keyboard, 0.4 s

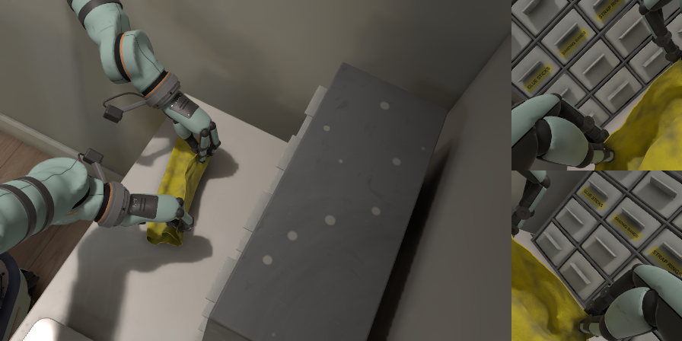R -1 812 354, 43 90 5, 90 -43 -8, 0, tips 13 33 105, 18 40 105, 5 40 106. L 30 814 485, 30 92 -23, -84 38 39, 0, tips 13 -34 106, 22 -39 105, 5 -39 105. Camera 874, 13 86 49, 99 -14 0

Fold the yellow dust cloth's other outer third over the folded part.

R> a11 f13 w4 l1 L> a14 f9 w3 k5 l11
